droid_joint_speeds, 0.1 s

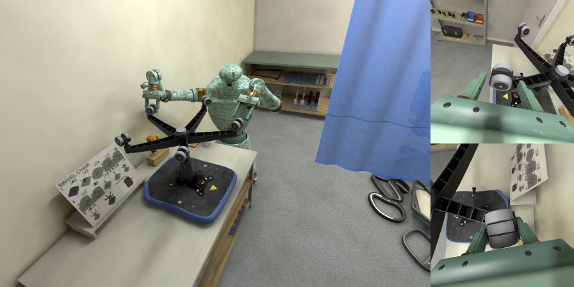R joints 126 46 -54 67 121 -139 69, 664 -419 1118, 52 -4 -85, -7 -100 1, 57. L joints 119 19 -48 65 87 -91 41, 776 129 1159, 79 -36 -51, -41 -91 0, 68. Torso joints 129. Base. Camera 1868 200 1745, -81 -16 -57, -16 99 -5

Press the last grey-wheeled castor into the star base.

[0.07, -0.02, -0.03, -0.02, 0.05, -0.05, 0.05, 0.38, 0.00, 0.02, 0.00, 0.04, 0.01, -0.01, 0.02, 0.38, 0.001, 0.000, 0.000, 0.00]
